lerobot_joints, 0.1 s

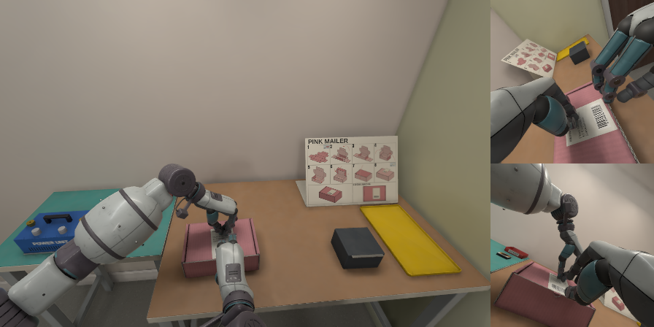R joints 28 15 -53 124 138 56 -125, 573 132 126, 67 22 -71, 70 13 70, 15, tips 22 40 153, 30 75 155, 6 75 154. L joints 55 41 -34 103 70 -74 -27, 681 169 100, -1 0 -100, -45 89 0, 0, tips 20 -52 152, 30 -63 154, 6 -61 153. Torso joints 497. Base. Head 9 32. Camera 192 15 686, 83 14 -53, 16 -99 0
{"right_j1.pos": 28.0, "right_j2.pos": 14.7, "right_j3.pos": -52.8, "right_j4.pos": 123.9, "right_j5.pos": 138.1, "right_j6.pos": 55.5, "right_j7.pos": -125.1, "right_grip.pos": 12, "right_thumb_x.pos": 21.6, "right_thumb_y.pos": 39.9, "right_thumb_z.pos": 153.3, "right_index_x.pos": 30.2, "right_index_y.pos": 74.8, "right_index_z.pos": 154.7, "right_middle_x.pos": 6.0, "right_middle_y.pos": 75.4, "right_middle_z.pos": 154.4, "left_j1.pos": 54.6, "left_j2.pos": 40.9, "left_j3.pos": -34.0, "left_j4.pos": 103.3, "left_j5.pos": 69.6, "left_j6.pos": -74.4, "left_j7.pos": -26.6, "left_grip.pos": 0, "left_thumb_x.pos": 19.9, "left_thumb_y.pos": -51.8, "left_thumb_z.pos": 152.2, "left_index_x.pos": 29.5, "left_index_y.pos": -63.4, "left_index_z.pos": 154.3, "left_middle_x.pos": 5.6, "left_middle_y.pos": -61.5, "left_middle_z.pos": 153.3, "t1.pos": 497.5, "forward.pos": 0.0, "left.pos": 0.0, "turn_left.pos": 0.0, "pan.pos": 9.3, "tilt.pos": 32.3}

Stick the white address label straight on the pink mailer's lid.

{"right_j1.pos": 27.2, "right_j2.pos": 16.2, "right_j3.pos": -52.9, "right_j4.pos": 126.9, "right_j5.pos": 138.6, "right_j6.pos": 56.9, "right_j7.pos": -125.9, "right_grip.pos": 12, "right_thumb_x.pos": 21.5, "right_thumb_y.pos": 40.2, "right_thumb_z.pos": 153.2, "right_index_x.pos": 30.2, "right_index_y.pos": 75.9, "right_index_z.pos": 154.7, "right_middle_x.pos": 6.0, "right_middle_y.pos": 76.5, "right_middle_z.pos": 154.4, "left_j1.pos": 54.9, "left_j2.pos": 41.2, "left_j3.pos": -33.8, "left_j4.pos": 104.3, "left_j5.pos": 69.8, "left_j6.pos": -75.0, "left_j7.pos": -25.8, "left_grip.pos": 0, "left_thumb_x.pos": 22.7, "left_thumb_y.pos": -65.3, "left_thumb_z.pos": 147.7, "left_index_x.pos": 28.9, "left_index_y.pos": -53.5, "left_index_z.pos": 150.4, "left_middle_x.pos": 5.9, "left_middle_y.pos": -59.4, "left_middle_z.pos": 152.0, "t1.pos": 497.5, "forward.pos": 0.1, "left.pos": 0.0, "turn_left.pos": 0.0, "pan.pos": 9.3, "tilt.pos": 32.3}
